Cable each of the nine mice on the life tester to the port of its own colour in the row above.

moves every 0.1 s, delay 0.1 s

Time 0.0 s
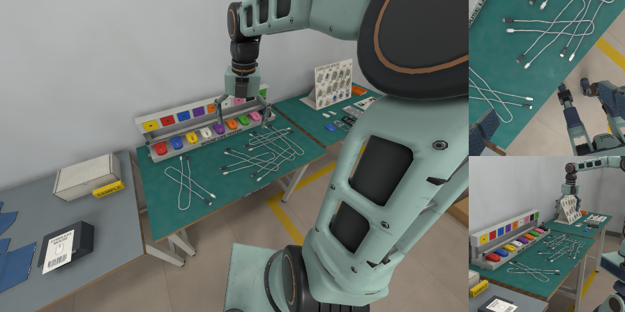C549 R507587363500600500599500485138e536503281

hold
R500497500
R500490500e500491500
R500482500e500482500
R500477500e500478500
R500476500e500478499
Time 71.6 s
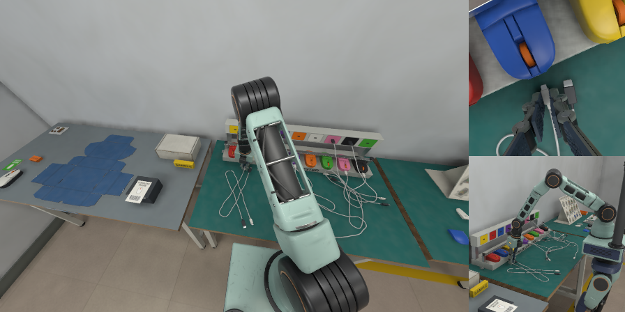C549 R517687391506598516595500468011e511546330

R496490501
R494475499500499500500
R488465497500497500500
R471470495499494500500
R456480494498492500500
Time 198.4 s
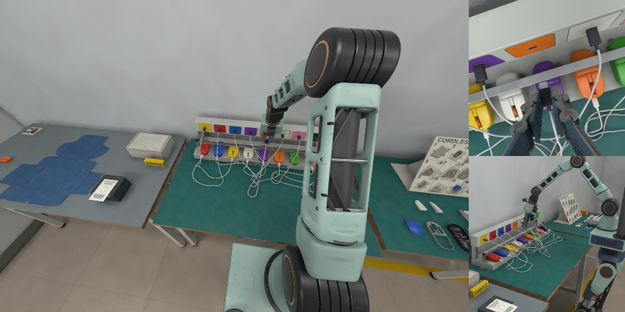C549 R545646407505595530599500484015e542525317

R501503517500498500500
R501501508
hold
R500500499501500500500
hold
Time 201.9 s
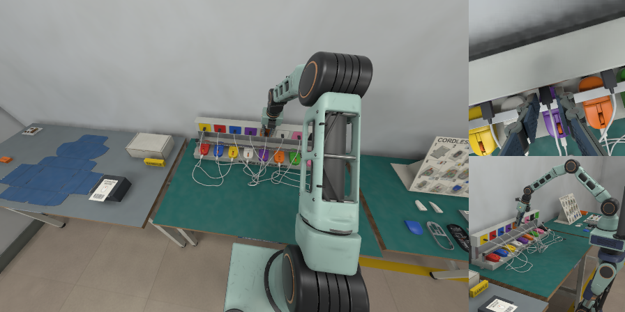C549 R547645419504595530599500486026e545532323

R506481483500505500500
R512485473500509500500
R519493462500514500500
R524501456500517500500
R525503454499518500500
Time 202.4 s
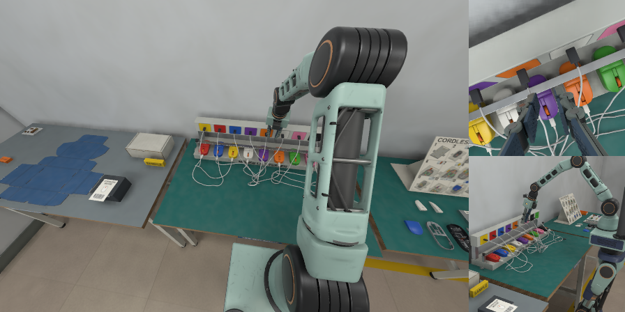C549 R555640403510595530594501466026e543520312

R526504454499520500500
R528505457499520500500
R531509459498521500500
R535513460498522500500
R538516463498524500500
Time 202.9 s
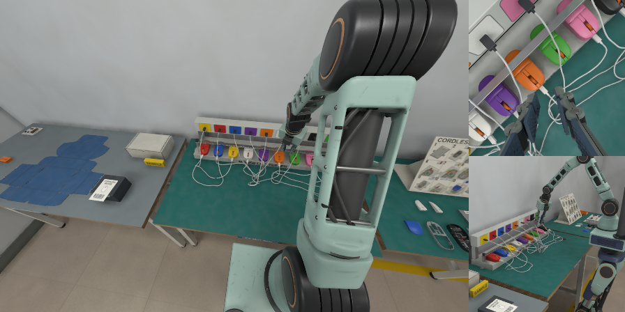C549 R571644379520595523574501433026e540514304

R541519467498525501500
R544523470498526502500
R545525472498527502500
R545526473498527502500
R544526473499526502500
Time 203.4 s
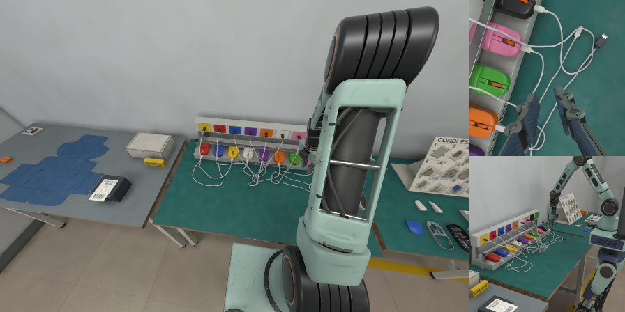C549 R595656362524597509533500406026e546520311

R545525472499526502500
R544524473499526502500
R542525474500525502500
R536525477500523502500
R529525480500520501500
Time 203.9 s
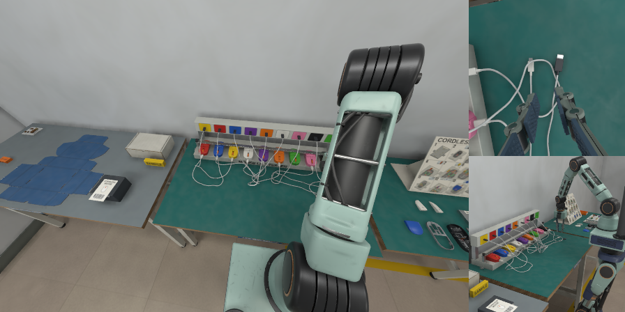C549 R618670348521598497486500401026e561531319

R521525485500517500500
R512522490500513500500
R506517494500509500500
R503511496500506499500
hold
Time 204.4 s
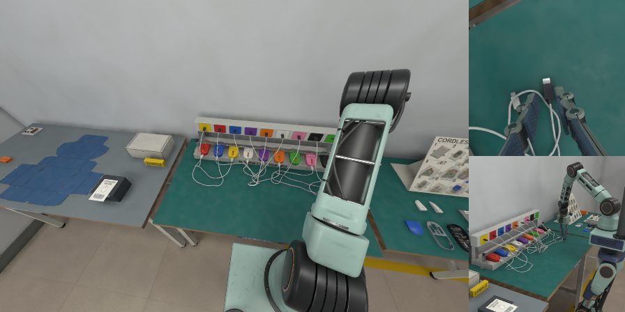C549 R624681343519598492464500407026e567540324

hold
hold
hold
R504501498500502500497
R509504496500505500500
R511507494500506501500
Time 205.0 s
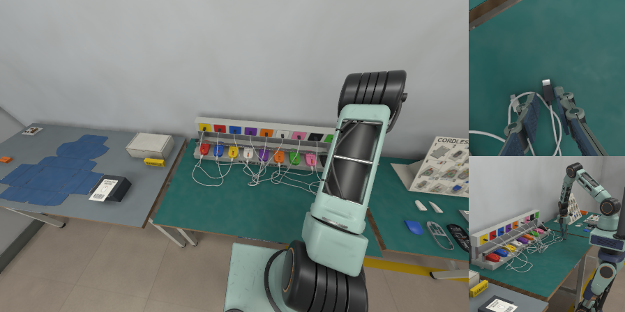C549 R626681342520598492462500408023e568541324

R509510495500505501500
R504512498
R499513500
R494508503
R489504505e496500502
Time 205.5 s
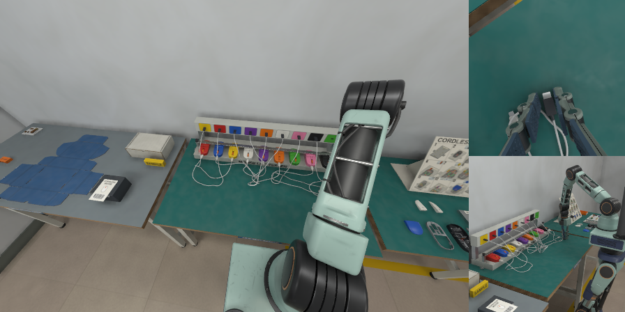C549 R629686341519598491456500410023e571545326

R486507506500500500500
R486509505
hold
R489508504499498503477
R489508504499498503500
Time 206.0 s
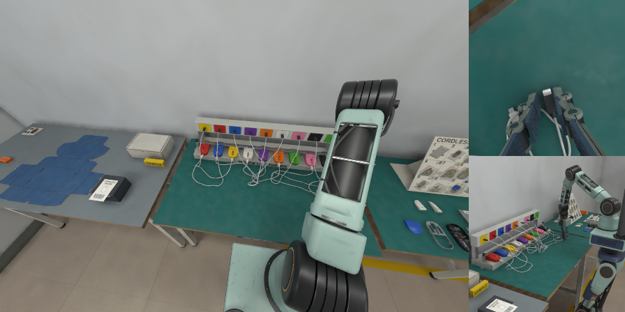C549 R627686342521597491455502411023e568545327

hold
hold
hold
hold
hold
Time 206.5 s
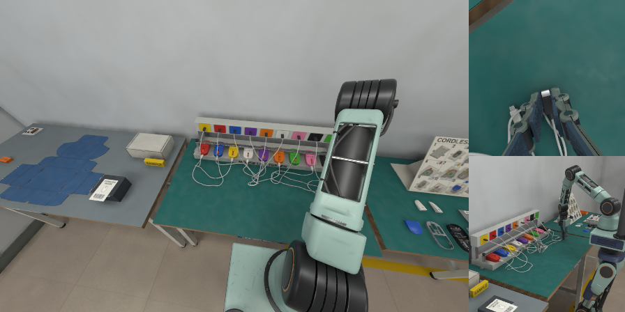C549 R627686343521597492455502411015e568545327

hold
R495505501
R499502501499499503510
R500502501499499503508
hold
hold
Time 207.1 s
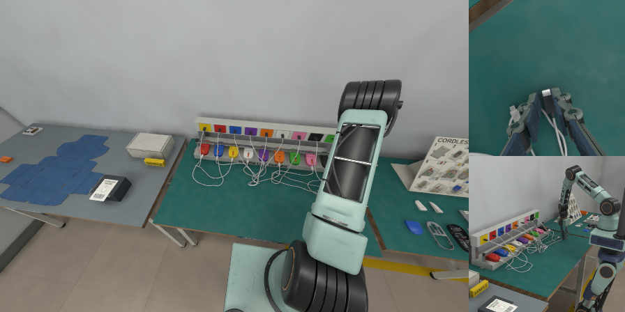C549 R627686343519598491456501410022e570545326

hold
R499502500
R498501501
R493501503
R488501505
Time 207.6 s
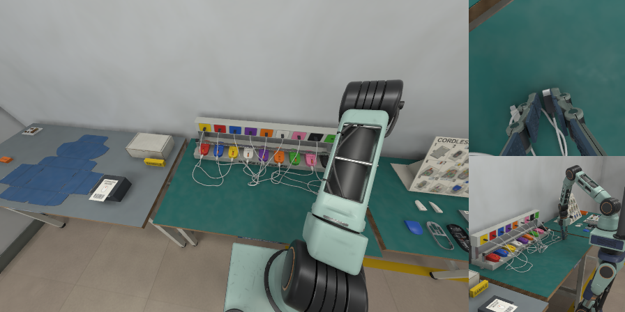C549 R626686343519598491456500410022e570545326

R490501505
R495502503
R498504501
R498505501
hold
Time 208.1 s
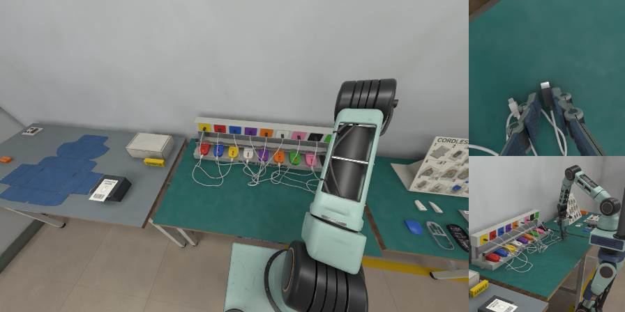C549 R625686344519598491456501410022e568545327

R497505500499500500477
hold
R497505499499499501500
hold
hold
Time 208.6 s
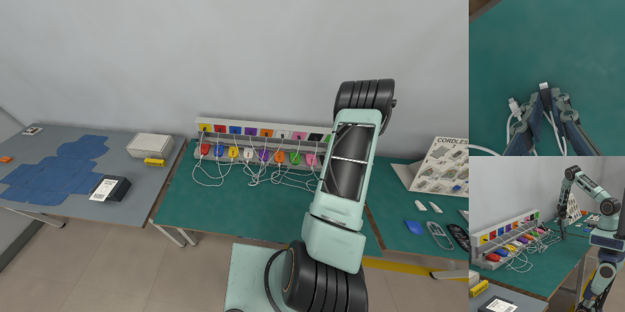C549 R625686344519598491456501410015e568545327

hold
hold
hold
R497498500
R497489500
R500475502500496500500
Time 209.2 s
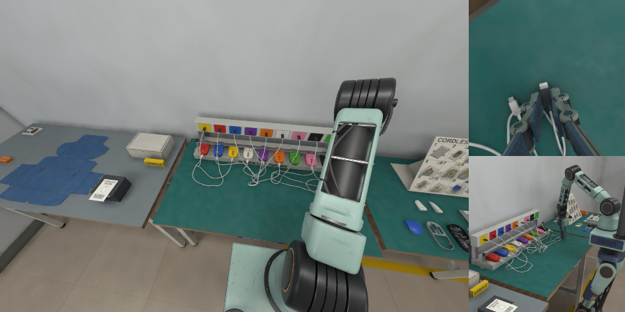C549 R624684344519598491456500410015e567543326

R502465506500491500500
R504464514500481500500
R506468521500471500500
R507471524500466500500
R507471525500465500500
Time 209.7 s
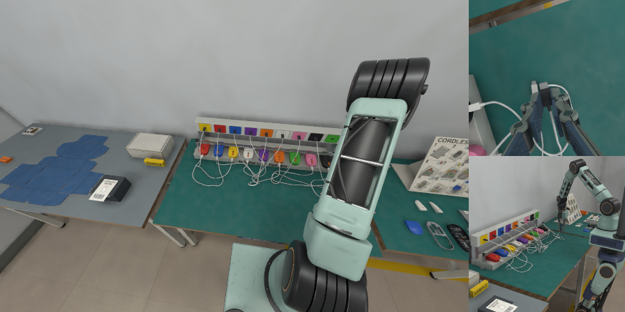C549 R626666352521598499496500400015e567532317

R506472525500466500500
R506473526500466500500
R507475527501465501500
R507478527501466501500
R508481529501466500500
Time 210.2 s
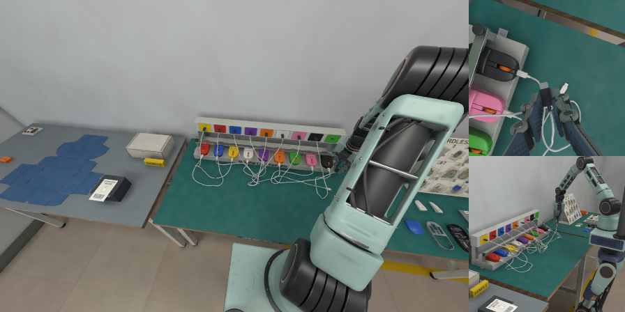C549 R630652367517598512557500418015e575527307

R507484531501467500500
R508487534501466500500
R509491536501467500500
R509495536501471500500
R508498535501476500500
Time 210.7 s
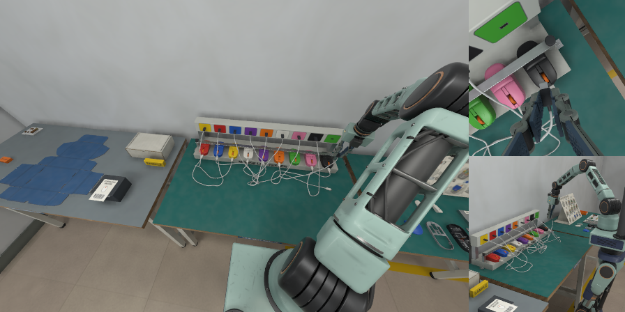C549 R634646385507598519594500465015e587535307

R506500534501483500500
R505502531501489499500
R503503525501493499500
R502503518500496500500
R502502509
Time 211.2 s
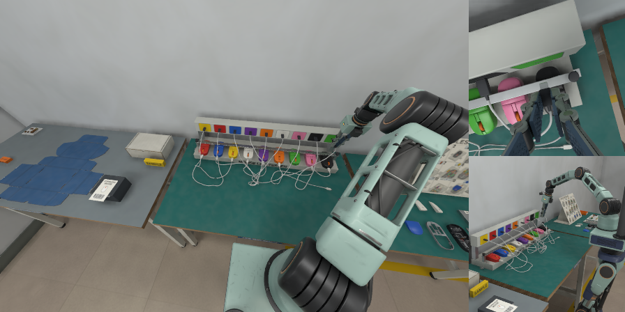C549 R636647400503598520599500485015e591549315

R501500503501500499500
hold
hold
R500501499
hold
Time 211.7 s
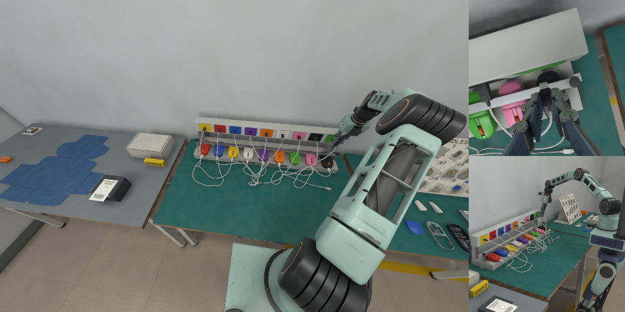C549 R637647400503598521599500485015e591549315

hold
hold
hold
hold
hold
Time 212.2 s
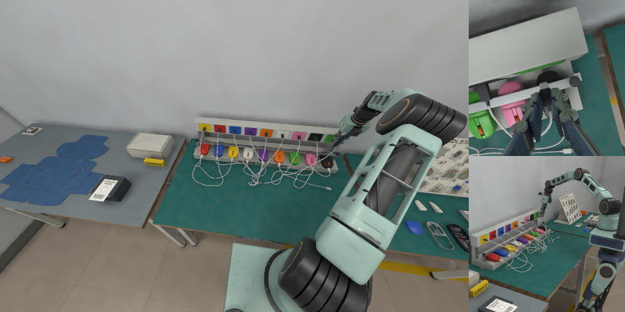C549 R637647400503598521599500485015e591549315

hold
hold
hold
hold
hold
